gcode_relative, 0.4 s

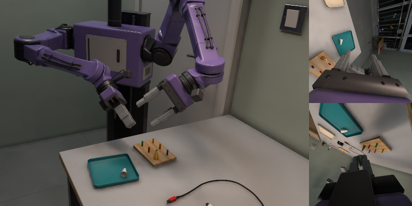R 471 275 107, 30 75 -59, -84 -8 -53, 16. L 543 361 192, 45 -66 -60, 11 -62 77, 60. Camera 1211 600 527, -87 -29 -39, -34 94 7

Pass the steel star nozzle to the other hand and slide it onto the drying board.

T1 G91 G1 X-9.9 Y9.8 Z-1.2 A1.7 B19.0 C-12.5 S12.9
